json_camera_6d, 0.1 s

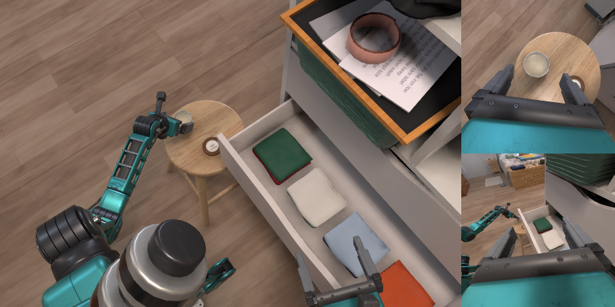R 175 177 712, -17 -72 68, 96 -29 -6, 94. L -180 -108 1338, 29 -17 94, 91 36 -21, 94. Camera 1721, -6 -39 -92
{"right": {"position": [0.175, 0.177, 0.712], "rotation": [-0.239, -0.636, -0.734, 0.956, -0.286, -0.064], "gripper": 0.094}, "left": {"position": [-0.180, -0.108, 1.338], "rotation": [0.303, -0.918, -0.255, 0.909, 0.359, -0.212], "gripper": 0.094}}

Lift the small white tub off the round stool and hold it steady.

{"right": {"position": [0.175, 0.177, 0.712], "rotation": [-0.239, -0.636, -0.734, 0.956, -0.286, -0.063], "gripper": 0.094}, "left": {"position": [-0.180, -0.108, 1.338], "rotation": [0.303, -0.918, -0.256, 0.909, 0.359, -0.211], "gripper": 0.094}}
